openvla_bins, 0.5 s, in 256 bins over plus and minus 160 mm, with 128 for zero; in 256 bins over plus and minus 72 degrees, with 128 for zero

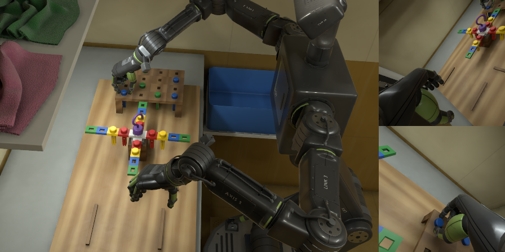R -233 -126 1685, -6 74 67, -100 -6 -2, 11, tips 15 28 125, 15 65 126, 6 44 74, -10 40 66, -21 40 59. L -83 177 1180, -6 75 66, 89 35 -31, 66, tips 15 -6 124, 21 -87 125, 4 -87 125, -13 -87 121, -27 -87 110. Base. Camera 1161, 6 -74 -67

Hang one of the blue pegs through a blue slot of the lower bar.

127 123 124 128 128 128 0 129 137 124 130 119 125 128 128 126 128 128 126 128 128 126 128 128 128 128 128 128 175 128 128 128 128 128 128 128 128 128 128 128 128 128 128 128 128 128 128
